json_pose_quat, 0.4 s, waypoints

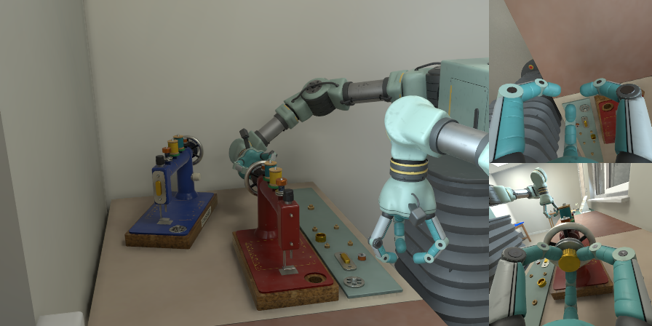R 537 -211 168, -6 100 1, 74 5 -67, 25, tips 0 -22 132, 17 9 133, -18 11 133. L 359 301 168, 0 0 -100, 95 30 0, 33, tips 0 24 133, 21 -12 132, -21 -12 132. Base. Camera 711 1112 600, -10 -95 -29, -99 11 -3
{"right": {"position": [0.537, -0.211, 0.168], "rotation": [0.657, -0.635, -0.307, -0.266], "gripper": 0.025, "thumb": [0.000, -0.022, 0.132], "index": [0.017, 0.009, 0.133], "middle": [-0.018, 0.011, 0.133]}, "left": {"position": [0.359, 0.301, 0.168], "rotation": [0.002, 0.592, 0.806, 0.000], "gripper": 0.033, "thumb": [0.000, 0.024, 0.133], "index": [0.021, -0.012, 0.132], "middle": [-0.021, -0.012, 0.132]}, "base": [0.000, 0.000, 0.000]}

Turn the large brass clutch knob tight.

{"right": {"position": [0.536, -0.211, 0.167], "rotation": [0.606, -0.574, -0.407, -0.371], "gripper": 0.035, "thumb": [0.000, -0.028, 0.132], "index": [0.023, 0.012, 0.132], "middle": [-0.022, 0.014, 0.132]}, "left": {"index": [0.021, -0.013, 0.133], "middle": [-0.022, -0.013, 0.133]}}
